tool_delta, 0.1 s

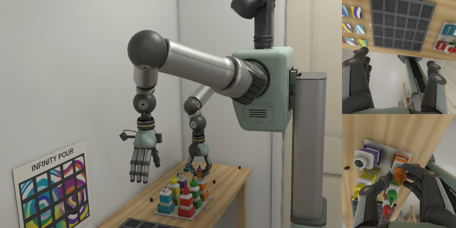R 105 626 1669, 1 100 -1, 100 -1 -6, 27, tips 0 -21 145, 23 16 145, 0 23 147, -23 15 145. L -95 450 1244, 0 100 0, 37 0 93, 126, tips 0 76 145, 23 -74 147, 0 -74 147, -23 -74 147. Base. Camera 1575, -1 20 98, 100 4 0

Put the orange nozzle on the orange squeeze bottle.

R501501501500500555485t500506498i500500500m500490497r500500500 L500500500500500500500 B500500500
